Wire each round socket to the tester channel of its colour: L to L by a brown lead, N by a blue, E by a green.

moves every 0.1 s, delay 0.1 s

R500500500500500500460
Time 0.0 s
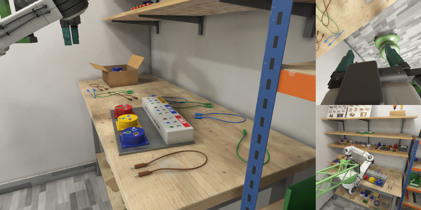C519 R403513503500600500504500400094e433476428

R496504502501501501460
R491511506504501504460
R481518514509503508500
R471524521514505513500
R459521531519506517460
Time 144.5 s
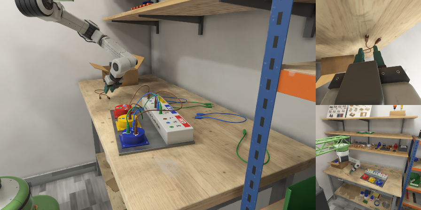C519 R426584554455573551425499434030e402497573

B468496500
B457494501
B454494501
B459495500
B471496500
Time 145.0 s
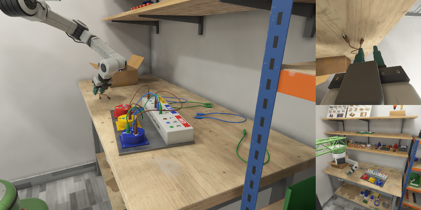C519 R410584547455573551425499434030e386497566

hold
hold
hold
hold
hold
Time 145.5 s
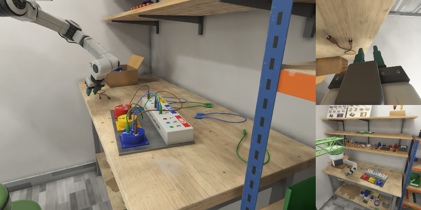C519 R404584544455573551425499434030e379497563

hold
hold
R494499500500496500500
R486500500501491501500
R475500498501483501500e488498504
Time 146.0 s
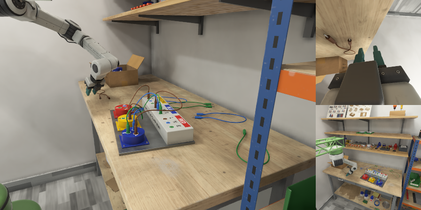C519 R402584544454573550426499432030e378497563

R466499496501476502500e483497505
R461498494501470502500e472502505
R460499490501466503500e469502505
R464499487501465503500e468502504
R470498484501465503500
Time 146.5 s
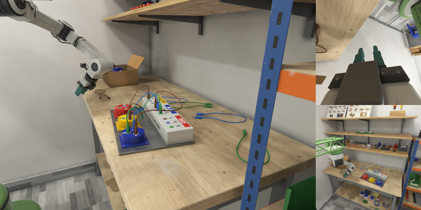C519 R385584542434570525464499407030e366498566

R476499482500465503500
R482499481500465503500
R489499481500465504500
R496499481499465503500
R503499483498466503500e470514490
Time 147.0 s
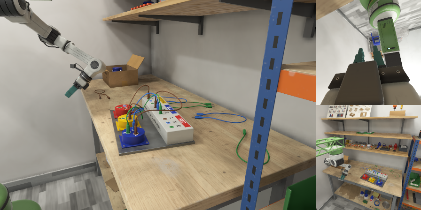C519 R373583532428566479528500404030e346504564

R509499485498466503500e473513490
R516499488498465502500e476515488
R521500492498465502500e477516487
R526499498498465502500
R531500503498465501500
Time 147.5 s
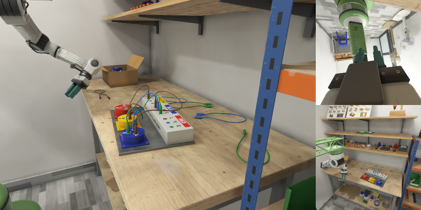C519 R380583525453562437580500440030e332512558

R535499510498465501500
R537499516497466501500
R540500523497466500500e494514488
R541500529497465499500e496517486
R541500538498465499500
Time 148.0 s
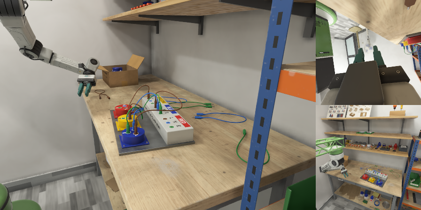C519 R399582532500557418600501501030e326521551

R540500544498466499500
R536499546498468499500
R530500543499472499500
R521500533500480499500
R513500521500488499500
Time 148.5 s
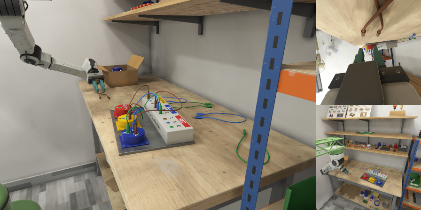C519 R417582552544554428585501553030e328528546

R506500510500494499500
hold
hold
hold
hold
R493499494502501502500
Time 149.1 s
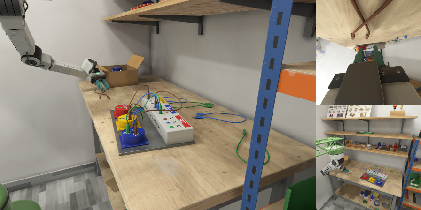C519 R421582560556553436575500566030e328529545

R484497488505503504500e481492500
R473496481509505507500e469485499
R468496477513506511500
R476498481518508514500
R491501491523508516500
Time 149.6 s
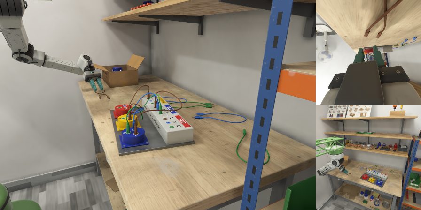C519 R411581553546566440579500561030e317523545

R510506504527508519500
R524508515530508519500
R530507520530508518500e561461540
R529505520527506515500e563467530
R522503516520504511500e550477518
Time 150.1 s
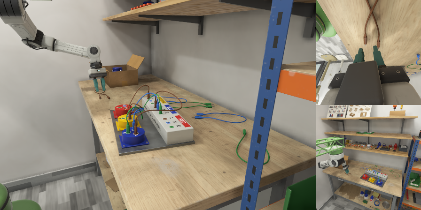C519 R417584556512597477587501549030e331504561

R514502511513503507500
R506500506507502503500
R502500501
hold
hold
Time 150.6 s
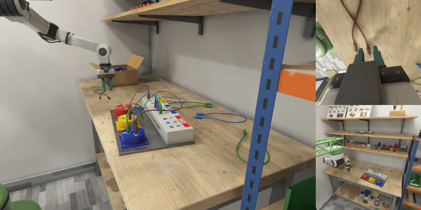C519 R424585561500600499589500545030e346498566

R501507493500499500500
R503515487
R504520486
R504520489
R503516493
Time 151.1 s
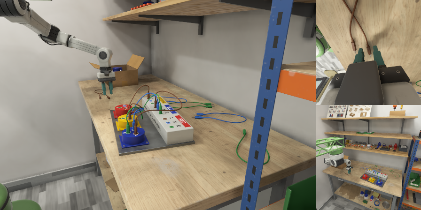C519 R425591557500600499589500546030e348502565

R502510495500500500470
R500504498
R500502499
hold
hold
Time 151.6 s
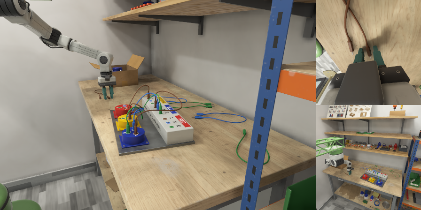C519 R426595554500600499589500546030e350505564

hold
hold
hold
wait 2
R504496497
R511491493e511495502
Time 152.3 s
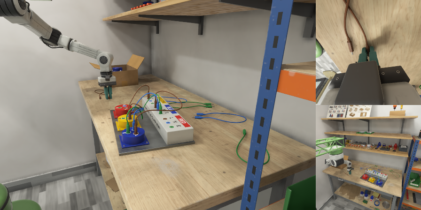C519 R426595555500600499589500546011e350505564

R526490486e526496501
R538493479e538501498
R541500477e542506494
R535505480e536508492
R522507488e522507493
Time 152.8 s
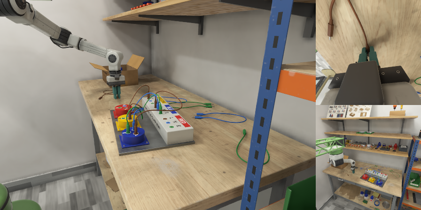C519 R442593545500600499589501546011e365505563

R509507495500500499510e509505496
R502505499
hold
hold
R501500500499500500500
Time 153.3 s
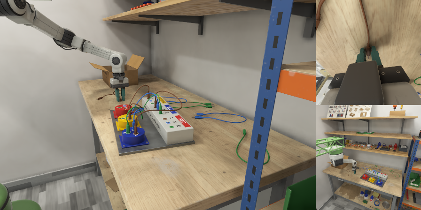C519 R446595543500600499589500546020e371507561

R501500500493500497500
R500499499486500493500
R499498500478500489500
R499497501473500486500
R500497501471500485500
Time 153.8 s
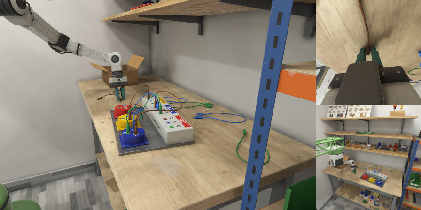C519 R446594543512596475589501546021e362513560

R500497501471500485500
R500497499471499485500e492530479
R500497498472499485500
R500498498476499487500
R501499498482500490500
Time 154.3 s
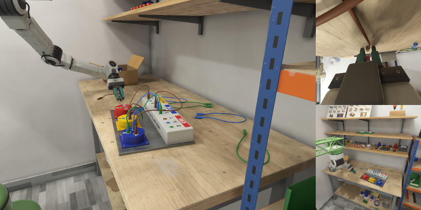C519 R446593543535564432589501546021e354529550

R501499499490500495500
hold
hold
R499501501501500500479
R498502502
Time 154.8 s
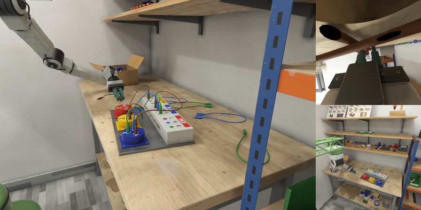C519 R447592543539553424589500546021e358534546

hold
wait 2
R499502500
hold
hold
R499497499501501501500
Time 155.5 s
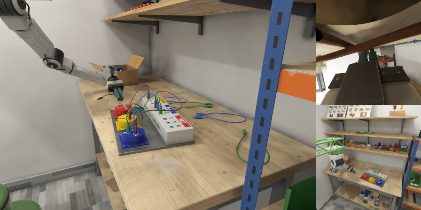C519 R446593543539552424589500546011e358534546

R499491495502502502500
R500482486505506502500
R501477475508511503500e495486513
R503475462513517505500e503479518
R504476452518522506500e514473520
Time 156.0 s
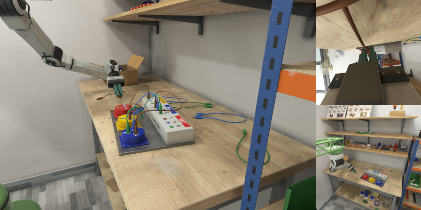C519 R447585535528561426594500535011e355530549

R506477447521525504500e528470519
R509477448522526502500e541466517
R513477450523526500500
R517476452523526499500
R521475454523527496500
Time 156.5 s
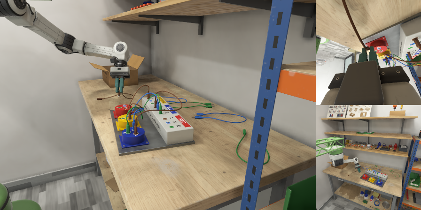C519 R452573508495588452599500489011e372514558

R525475455522527494500e571459487
R530475456521526491500e570460478
R534476456519525489500e567463468
R536478455518524488500e561466462
R538480454517524487500e556468456
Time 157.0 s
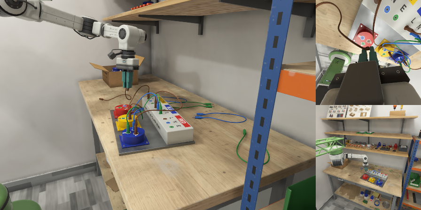C519 R467560484496600493583500444011e409493549

R540483453515524486500e549474452
R541485452513523485500e542478450
R541490451511522484500e534483452
R541494450510521483500e528487453
R540499451508520483500e523494453
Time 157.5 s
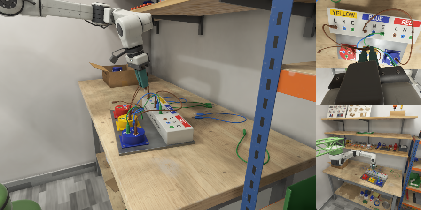C519 R489553459525596515552500414011e434480524

R537504452506519485500e518499456
R528516461504515488500
R518528472503510490500
R509536485501506494500
R503537494e500521488
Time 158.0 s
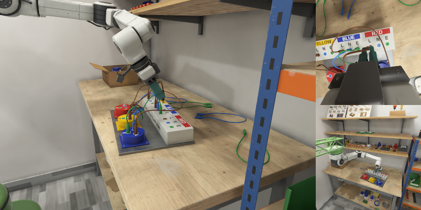C519 R504560438550586514527500404011e443481502

R501529500
R500517501500500500500
R499508501
hold
hold
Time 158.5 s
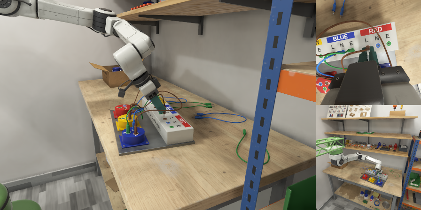C519 R505571437551585513525500403011e442489499

hold
R502501503
R504502505
R503502504
R500502501
R499503500
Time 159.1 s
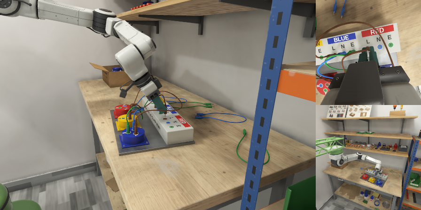C519 R506572439550585513526500403011e442489499

R500504500
R500505500
R499506499
R500505500
R500503501
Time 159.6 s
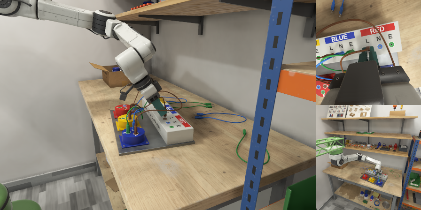C519 R506574438550585513526500403011e442491499

R500502501
hold
hold
R500507501
R500511501
R500511501
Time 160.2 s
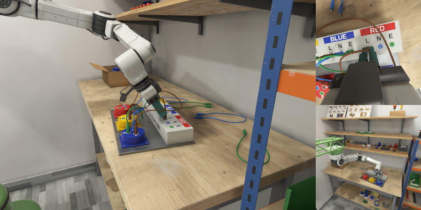C519 R506576438551585513526499403011e442492499

R499511501
R499511501
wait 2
R500509501
hold
R500510501
hold
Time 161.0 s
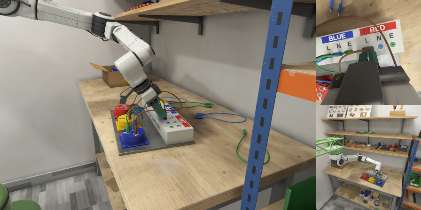C519 R506577438552585513526499403011e442493498

hold
R500504502e501498499
R500498502
R499497501
hold
hold
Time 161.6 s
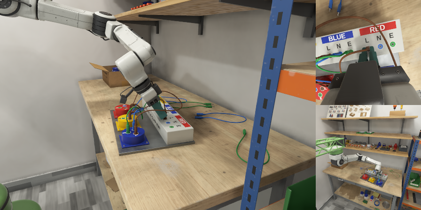C519 R506577438551585513525499403011e442492498

R500497501500500500510
R500497501500500500508
hold
hold
hold
hold
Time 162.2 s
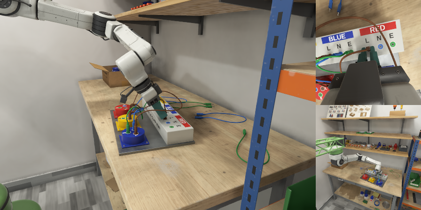C519 R506577439550585512525499403018e442492499

hold
R499500500
hold
hold
hold
Re499505500
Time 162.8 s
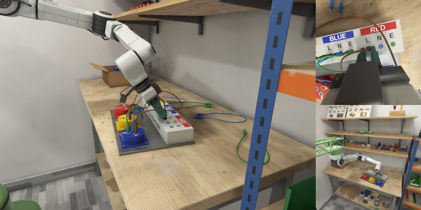C519 R505577439550585513525499403019e442492499

Re495515504
Re492523506
R500500500e490526506
Re491524503
hold
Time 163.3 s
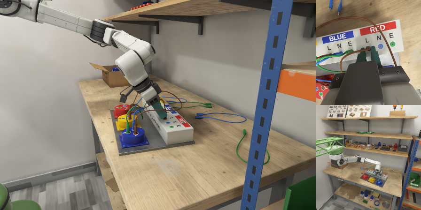C519 R505577439550586513525499403019e439500501

hold
hold
R497494499
R494486498500500500503
R491473498
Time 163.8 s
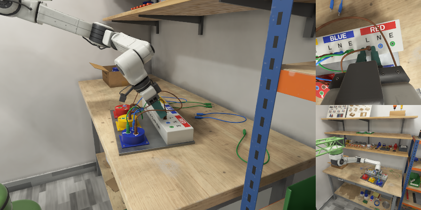C519 R505576438550585513525499403019e437503502

R490462498500500500509
R490453498500502501500
R490451496500505503506e505474509
R486459494499511507500
R480472494499517511500
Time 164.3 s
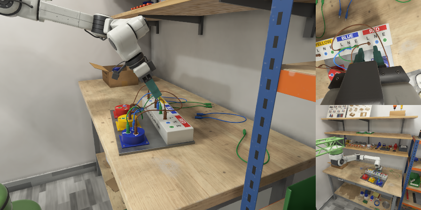C519 R499553437549587510520500402030e439494507

R471486496499524515500
R464495498500528518500
R459500505502530519500e494497516
R457501513505531519500
R458501522507531518500
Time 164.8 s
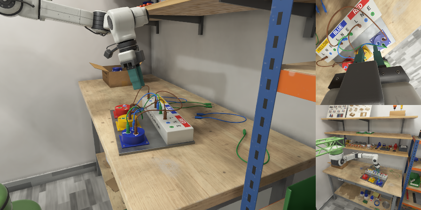C519 R482548437521598494473500404030e437490515

R460501530509531518500
R464502539511531517500
R469503545512531515500e494488515
R475505551514531514500e494483516
R483506556516531512500
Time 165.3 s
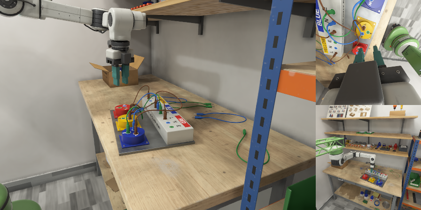C519 R463549456492599509425500434030e433486524

R492507559518531510500
R500507560519531508500
R507508558518530506500e498480506
R513510553517528503500e499482503
R515516541514523501500e500490501
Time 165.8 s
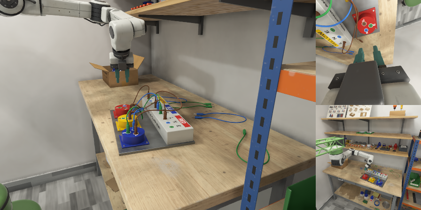C519 R461553486493589545401500484030e431477530

R512522528511516500500e502501497
R508522515506509500500e502505497
R503517506502504500500e501509497
R501510501e501507497
hold
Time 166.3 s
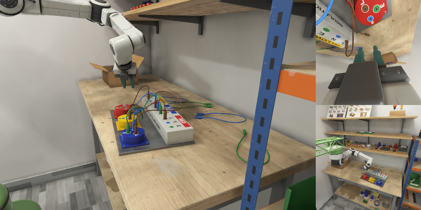C519 R466562497503582557400499506030e431476529

hold
hold
R499493501
R499486502500499500500
R499482507497495500500
